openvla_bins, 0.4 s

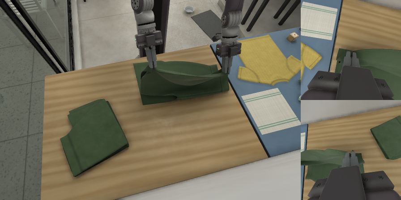R 9 -146 710, 17 89 42, -96 24 -11, 5. L 359 -144 826, 12 86 50, -98 19 -9, 5. Base. Camera 841, -1 -45 -89

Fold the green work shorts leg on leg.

133 145 122 122 130 127 19 130 137 124 123 129 128 12 128 128 128
